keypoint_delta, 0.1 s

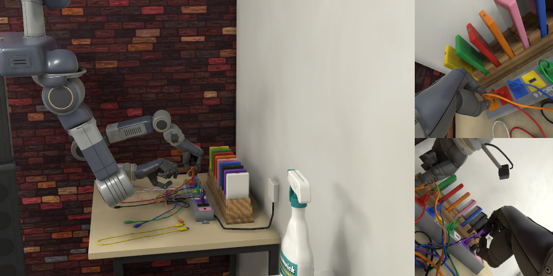R -116 639 1794, 79 60 -11, 61 -76 23, 4, tips 17 33 106, 18 61 108, 6 43 74, -10 40 66, -22 39 60. L -60 672 1984, -2 100 4, -97 -1 -25, 0, tips 14 -37 125, 16 -54 126, 6 -45 62, -10 -43 56, -22 -41 51. Base. Camera 739, 0 26 97, 100 1 0

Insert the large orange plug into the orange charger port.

R500500500503497501497503499t500499500i500500500m499500500r500500500l500500500 L500502500t502486495i503515494m500500500r500500500l500500500 B500500500
